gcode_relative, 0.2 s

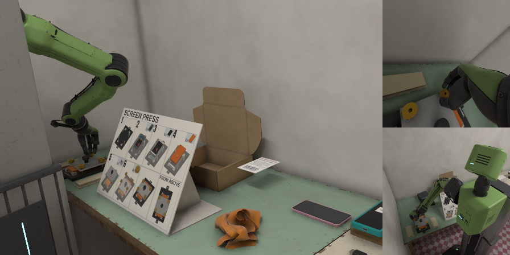R 271 -490 54, 2 -3 -100, 51 -86 4, 24, tips 16 29 124, 24 67 125, 7 68 125, -10 43 56. Base. Camera -1096 345 528, 66 -70 -26, -74 -66 -10

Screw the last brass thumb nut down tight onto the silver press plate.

G91 G1 X0.8 Y0.0 Z-0.8 A1.8 B1.6 C24.2 S21.0
M100 (thumb) -0.4 -2.7 0.4
M100 (index) 0.0 -4.1 0.0
M100 (middle) 0.3 -4.4 0.1
M100 (ring) 0.0 -3.0 10.1
